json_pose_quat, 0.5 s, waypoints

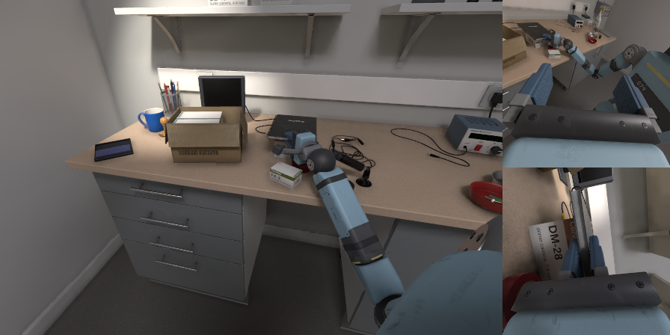R 577 -638 1083, 94 -35 0, 0 0 100, 14. L 547 32 1359, -33 -94 -8, -94 32 13, 94. Camera 134 -60 1411, 63 -57 -53, -67 -74 0
{"right": {"position": [0.577, -0.638, 1.083], "rotation": [0.581, 0.580, 0.404, 0.404], "gripper": 0.014}, "left": {"position": [0.547, 0.032, 1.359], "rotation": [0.577, 0.461, -0.572, 0.355], "gripper": 0.094}}

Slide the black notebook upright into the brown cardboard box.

{"right": {"position": [0.575, -0.636, 1.105], "rotation": [0.579, 0.582, 0.404, 0.404], "gripper": 0.009}, "left": {"position": [0.546, 0.032, 1.359]}}
